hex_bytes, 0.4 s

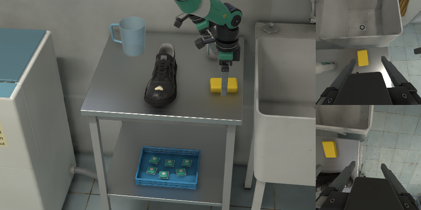R 175 1007 1319, 0 100 0, -13 0 -99, 80. L 176 1008 1516, 46 89 -5, -9 -1 -100, 80. Base. Camera 1989, -2 64 77, 100 3 0

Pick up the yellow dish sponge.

8008008008008008000008366E38378237D77B1000800800800
